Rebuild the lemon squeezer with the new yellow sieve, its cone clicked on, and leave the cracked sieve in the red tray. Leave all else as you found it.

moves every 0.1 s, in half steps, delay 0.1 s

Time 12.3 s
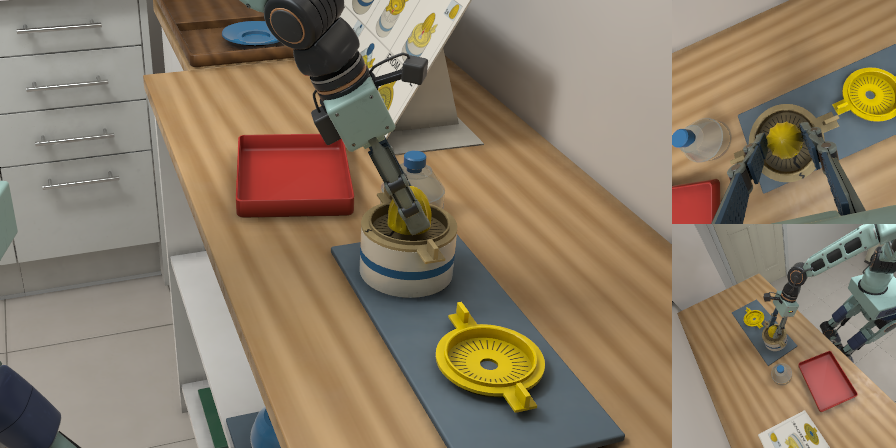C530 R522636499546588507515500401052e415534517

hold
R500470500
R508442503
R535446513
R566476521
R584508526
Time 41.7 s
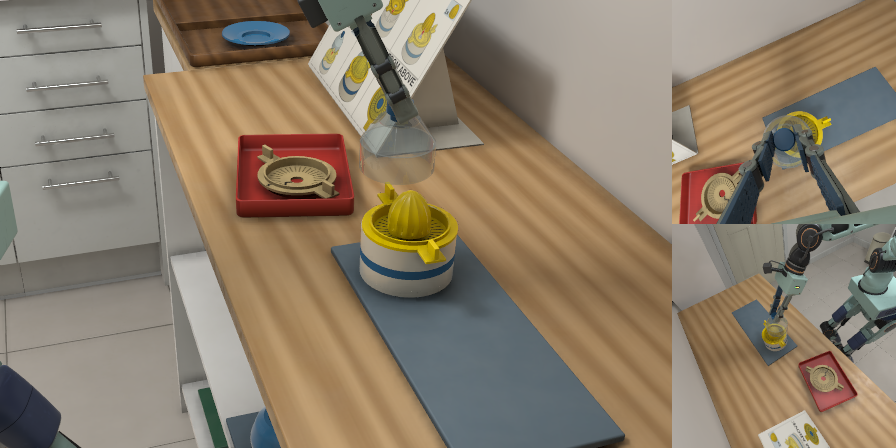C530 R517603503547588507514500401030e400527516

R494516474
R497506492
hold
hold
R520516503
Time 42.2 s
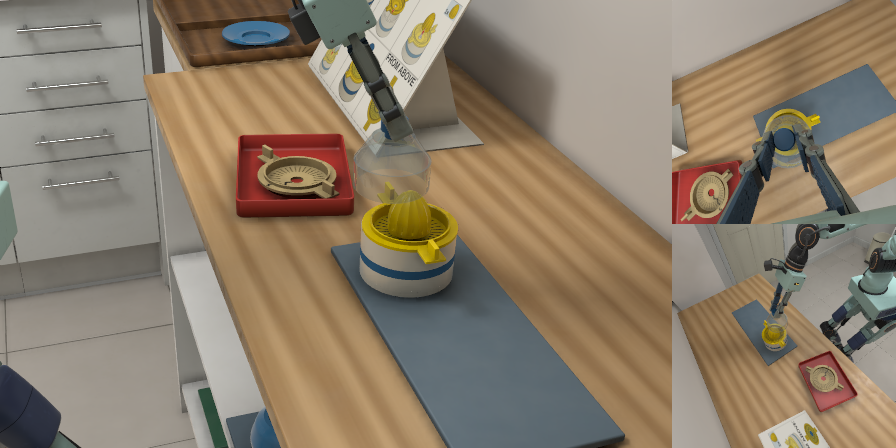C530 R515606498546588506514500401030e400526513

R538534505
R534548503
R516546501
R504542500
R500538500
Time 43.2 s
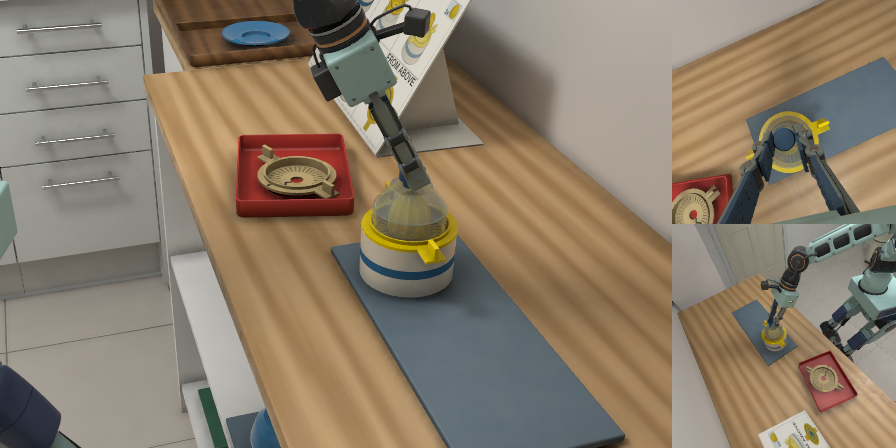C530 R522623499547588506514500401030e410532517

hold
R500504500500500500521
hold
R500502500
hold
R500494500
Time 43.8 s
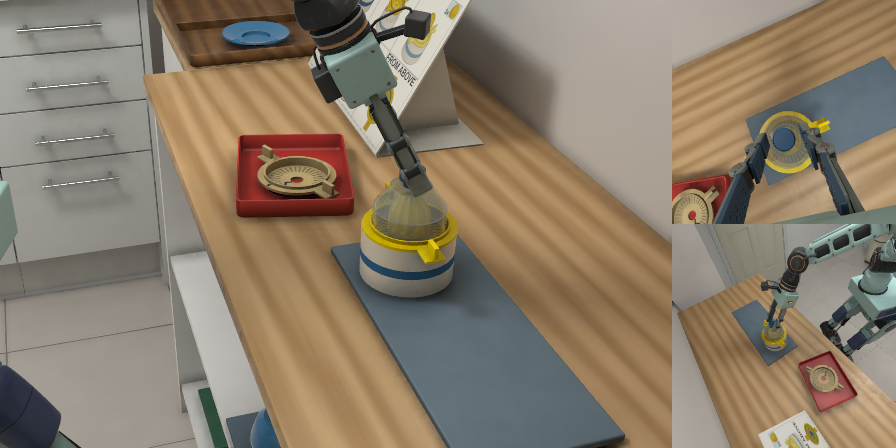C530 R522623499546588506514500401052e410532517

R500470500
R496444500
R482424499
R468422496500500502540
R451424494500500500540
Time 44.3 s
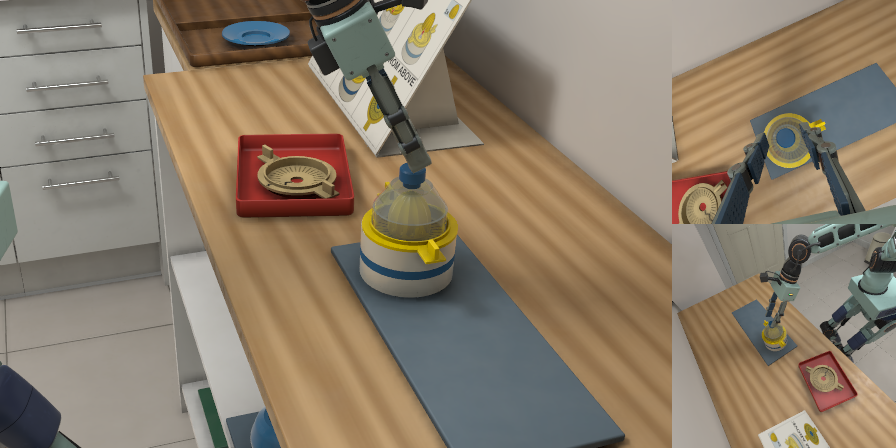C530 R520613499547588506514500401052e405529515

R439434490500500500540
R437446493500500500540
R447460492500500502540
R470480496500500502540
R490494499500500502534
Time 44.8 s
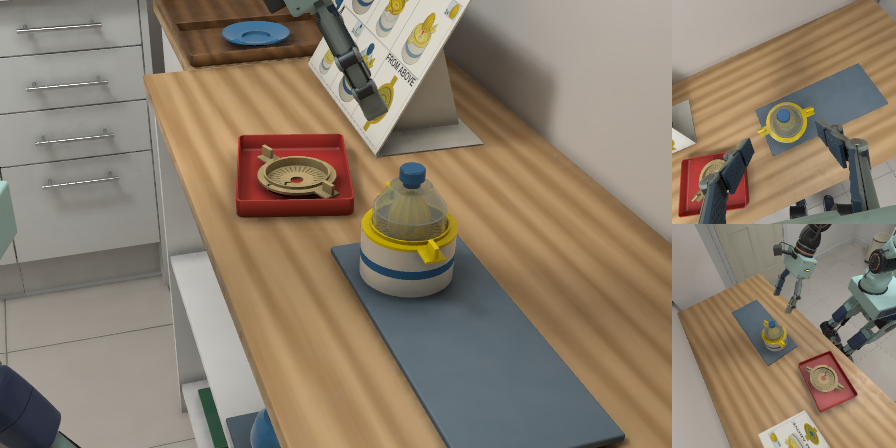C530 R506596497547588507514500401104e388521509

R500502500
hold
hold
hold
hold
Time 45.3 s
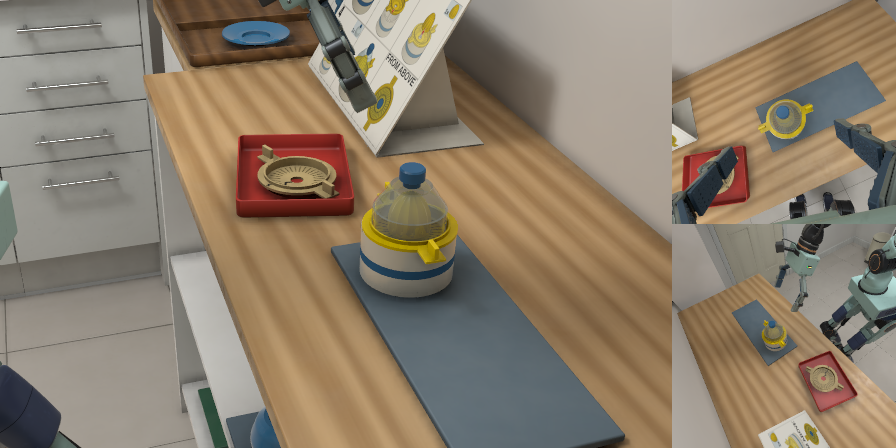C530 R504596496546588507514500401138e387521509

hold
hold
hold
hold
hold
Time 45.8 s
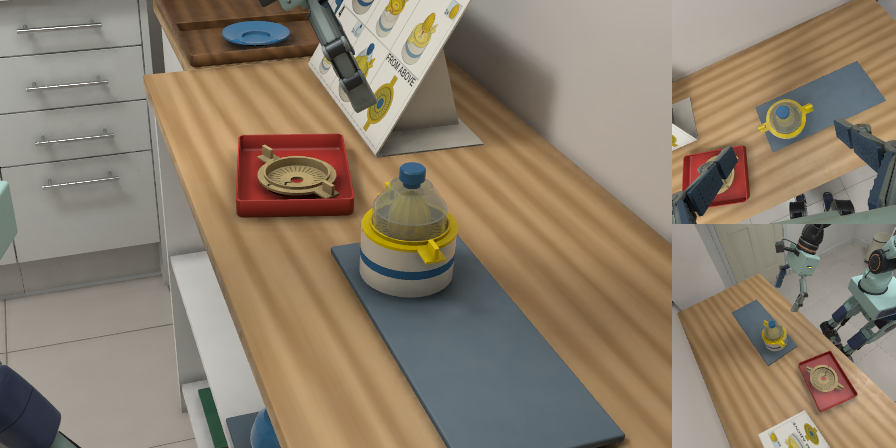C530 R504596496546589507514500401138e387521509

done
